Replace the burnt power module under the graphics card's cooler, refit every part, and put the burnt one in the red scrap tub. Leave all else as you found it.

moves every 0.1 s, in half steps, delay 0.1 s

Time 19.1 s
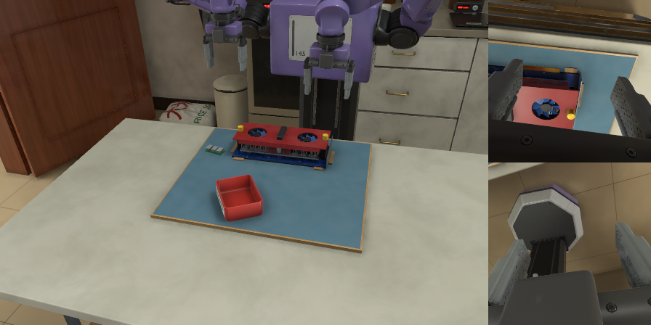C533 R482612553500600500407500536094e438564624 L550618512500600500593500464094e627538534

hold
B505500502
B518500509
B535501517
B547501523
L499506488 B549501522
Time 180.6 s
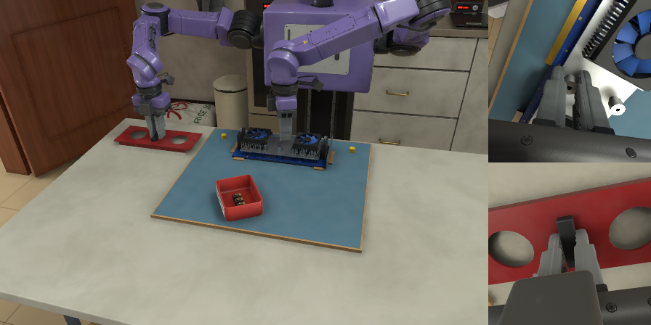C533 R430649521500600500405500530015e424586604 L521643500500600500493500400014e600559499

L498500502500670502500
L498500502500670502500e516574467
L498500502500668500500
L498500502500670500500e512578474
L498500502500670500500
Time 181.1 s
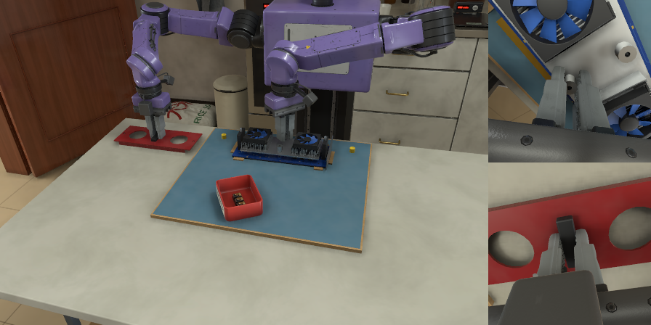C533 R430649521500600500405500530015e424586604 L521644500500600499408500461014e603572492

L501500504500670500500e509572482
L501500504500670500500
L501500504500670500500e502574487
L501500504500670500500
L501500504500670500500e497574492
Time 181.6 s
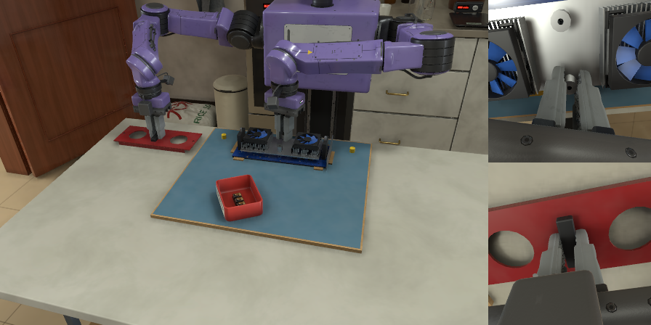C533 R430649521500600500405500530015e424586604 L521644500500600499424500565014e604585489

Re500502500 L502500502500670500500
L502500502500670500500
L502500502500662500500
L502500502500622500500
hold
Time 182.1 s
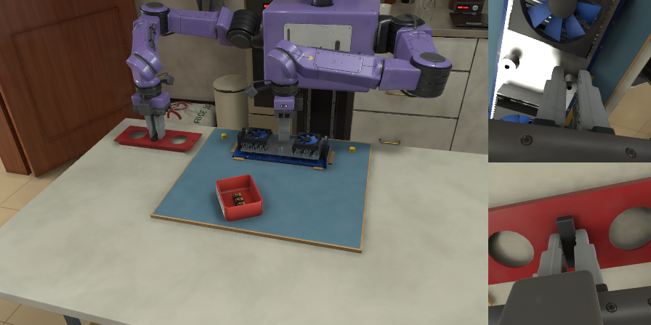C533 R430649521500600500405500530015e424586604 L521644500499600500521500598014e604598488

hold
hold
hold
L502500500
L502500500500500500510
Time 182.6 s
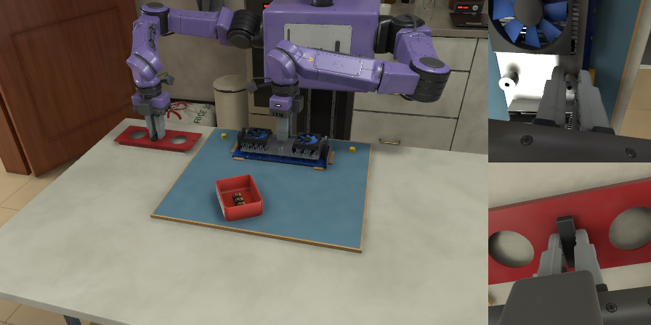C533 R430649521500600500405500530015e424586604 L521644500499600500543500590014e604601488

L502500500500500500507
hold
hold
L500500500500492500500
L500500500500452500500e502488500
Re500502500 L500500500500406500500
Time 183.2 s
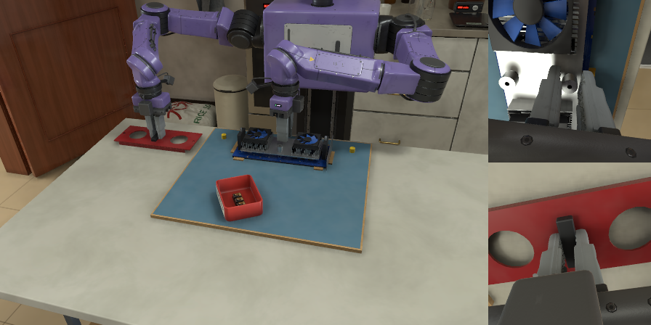C533 R430649521500600500405500530015e424586604 L521644500499600500542500591021e604601488

L500500500502366500500
L500500502502348500500
L500498500502340500500e504434501
L500498500500338500500
L500500500500336500500e499438506
